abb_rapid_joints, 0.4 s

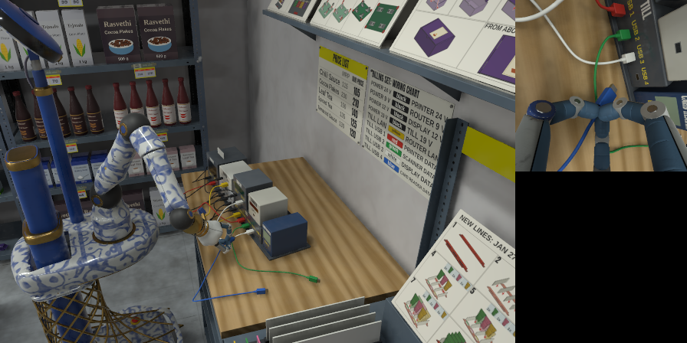R joints 44 27 -22 117 70 57 -73, 407 -307 905, 65 20 -73, 61 -71 34, 1, tips 0 -11 133, 5 2 131, -7 5 134. Torso joints 477. Base. Camera 6 -1402 1790, 38 80 -46, 90 -44 -2
MoveAbsJ [44.4,27.3,-22.0,117.3,70.2,57.2,-72.9], vmax, fine, tool0;
g_MoveTo 0.8;
Set_thumb [0.0,-11.0,133.1];
Set_index [5.1,1.6,131.2];
Set_middle [-7.0,5.4,133.7];
Set_torso [477.0];
Set_base [0.0,0.0,0.0];

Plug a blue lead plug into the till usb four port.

MoveAbsJ [38.8,24.8,-19.1,122.6,84.3,43.9,-68.9], vmax, fine, tool0;
g_MoveTo 0.0;
Set_thumb [0.0,-1.0,126.1];
Set_index [-6.9,-3.4,122.2];
Set_middle [7.0,-4.6,121.8];
Set_base [0.0,0.2,0.0];
